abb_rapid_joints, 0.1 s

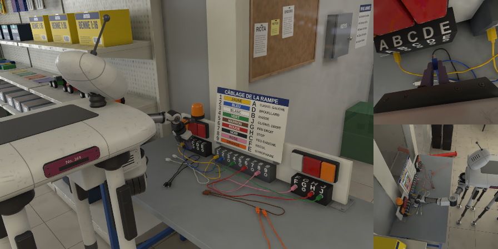R joints -74 106 102 86 -103 -54 -9, 822 304 75, 43 0 -90, -2 -100 -1, 12. Torso joints 636. Base. Camera -255 -865 800, 63 69 -35, 72 -69 -6
MoveAbsJ [-74.1,106.3,102.0,85.9,-103.2,-54.5,-8.7], vmax, fine, tool0;
g_MoveTo 11.9;
Set_torso [636.4];
Set_base [0.0,0.0,0.0];

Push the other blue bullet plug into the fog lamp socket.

MoveAbsJ [-72.0,104.2,103.9,84.1,-101.5,-52.6,-9.1], vmax, fine, tool0;
g_MoveTo 0.0;
